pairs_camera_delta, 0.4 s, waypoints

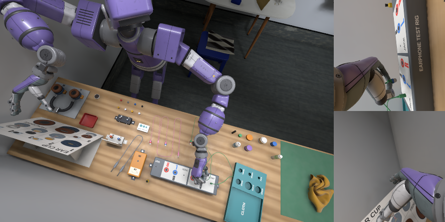R -516 -1 595, 4 96 29, -97 10 -22, 96, tips 15 -12 123, 21 106 124, 4 106 125, -13 107 122. L 196 366 801, 53 81 23, 71 -58 41, 1, tips 18 -34 106, 19 -56 108, 7 -45 63, -10 -43 56. Base. Camera 961, 5 -38 -92

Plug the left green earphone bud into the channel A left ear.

L: position x=-1 y=+7 z=+8 rotation rx=+0.7 ry=+5.9 rz=+1.9 grip=-1 thumb thumb_x=+1 thumb_y=-8 thumb_z=-4 index index_x=+1 index_y=+8 index_z=-5 middle middle_x=+0 middle_y=+0 middle_z=+0 ring ring_x=+0 ring_y=+1 ring_z=+1
